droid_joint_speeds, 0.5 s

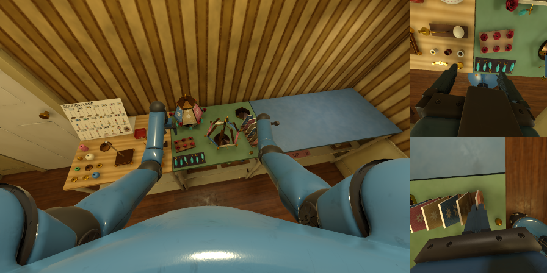R joints 18 36 39 -18 -66 -115, 616 -456 142, 8 -33 -94, -97 -23 0, 3. L joints -1 29 75 0 -104 1, 605 203 254, 0 0 -100, 0 -100 0, 94. Torso joints 831. Base. Camera 100 -4 983, 54 -3 -84, -6 -100 0

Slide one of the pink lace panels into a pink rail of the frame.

[-0.08, -0.15, 0.63, 0.06, -0.53, -0.24, 1.00, 0.00, 0.00, 0.00, 0.00, 0.00, 0.00, 0.00, 0.000, 0.000, 0.000, 0.000]
